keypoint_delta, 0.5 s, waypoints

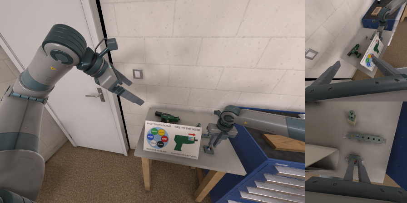R 370 573 379, 1 100 5, 99 0 -16, 15. L -82 214 403, 48 73 48, 47 24 -85, 128. Base. Camera 632, 0 55 84, 100 0 0

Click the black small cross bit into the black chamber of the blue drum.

R517523518521448636521448636 L500499498499500500499500500 B500500500
